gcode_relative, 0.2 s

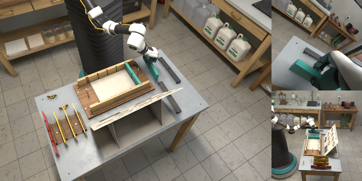R 589 -166 86, -1 0 -100, 51 86 0, 10, tips 15 33 124, 24 57 125, 7 58 125, -10 40 60, -21 40 54. Base. Camera 1000 -880 970, -32 46 -83, 79 61 4

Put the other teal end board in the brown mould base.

G91 G1 X20.0 Y7.0 Z15.1 A0.2 B-0.1 C-8.1 S0.0
M100 (middle) 0.3 -1.1 -0.5
M100 (ring) 0.1 0.5 -1.2
M100 (little) -0.6 -0.2 -1.4
